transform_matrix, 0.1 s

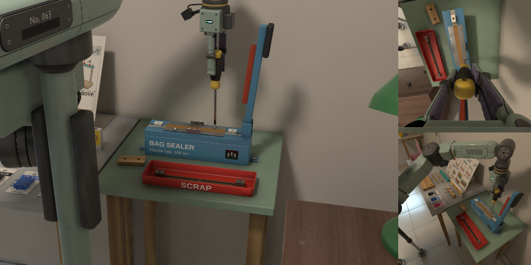R 783 -145 247, 0 -3 -100, 100 -3 0, 30. Base. Camera -449 -498 642, 87 27 -41, 31 -95 3
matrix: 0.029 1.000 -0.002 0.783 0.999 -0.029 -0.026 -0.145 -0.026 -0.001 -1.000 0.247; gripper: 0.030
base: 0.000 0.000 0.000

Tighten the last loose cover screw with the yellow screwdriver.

matrix: 0.031 1.000 -0.001 0.785 0.999 -0.031 -0.026 -0.146 -0.026 -0.001 -1.000 0.246; gripper: 0.001
